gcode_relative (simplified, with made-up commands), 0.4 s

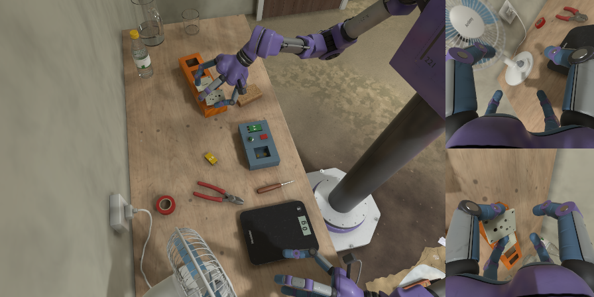R 653 -400 119, 66 -13 -74, 38 -79 48, 83, tips 0 -54 179, 50 0 178, 0 49 178, -55 2 179. L 709 278 131, 77 -58 -27, -60 -80 -1, 137, tips 0 79 179, 78 0 179, 0 -78 179, -78 0 179. Camera 884 283 947, -20 -46 -86, -92 39 0

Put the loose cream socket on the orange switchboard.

T1 G91 G1 X3.1 Y0.8 Z-11.4 A1.6 B1.2 C0.0 S79.6
T1 M100 (thumb) 0.0 -1.1 -0.5
T1 M100 (ring) -1.9 1.1 0.0
T2 G91 G1 X0.0 Y0.2 Z0.0 A0.0 B0.0 C0.0 S137.4
